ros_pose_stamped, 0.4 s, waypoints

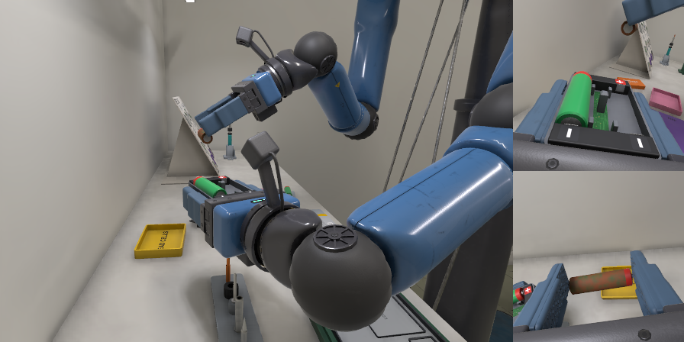R 571 -25 230, 84 -8 -53, -9 -100 1, 64. L 585 97 143, 20 -98 0, -98 -20 0, 63. Base. Camera 680 489 277, -35 -91 -24, -93 36 3
right_pose: {position: {x: 0.5710, y: -0.0252, z: 0.2302}, orientation: {x: 0.874, y: -0.036, z: 0.483, w: 0.028}}
right_gripper: {position: 0.0639}
left_pose: {position: {x: 0.5855, y: 0.0971, z: 0.1434}, orientation: {x: 0.547, y: -0.448, z: 0.547, w: 0.448}}
left_gripper: {position: 0.0632}
base: {forward: 0.0000, left: 0.0000, turn_left: 0.000}

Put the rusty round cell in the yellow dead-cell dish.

right_pose: {position: {x: 0.6188, y: -0.0657, z: 0.0787}, orientation: {x: 0.875, y: -0.092, z: 0.474, w: 0.049}}
right_gripper: {position: 0.0529}
left_pose: {position: {x: 0.5854, y: 0.0971, z: 0.1436}, orientation: {x: 0.547, y: -0.448, z: 0.548, w: 0.448}}
left_gripper: {position: 0.0520}
